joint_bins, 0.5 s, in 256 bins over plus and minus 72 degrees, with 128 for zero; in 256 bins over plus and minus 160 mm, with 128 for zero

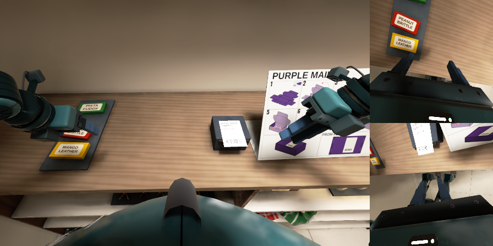R joints 25 66 -7 129 99 -97 47, 342 -252 217, 7 43 -90, 5 -90 -42, 30. L joints 82 78 -83 136 67 -78 60, 396 284 181, 42 0 -91, 1 -100 0, 85. Torso joints 459. Base. Head -1 48. Camera 108 -1 525, 67 -1 -74, -1 -100 0

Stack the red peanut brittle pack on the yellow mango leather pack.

128 128 128 128 128 128 128 69 128 128 128 128 128 128 128 198 128 129 168 128 128 128
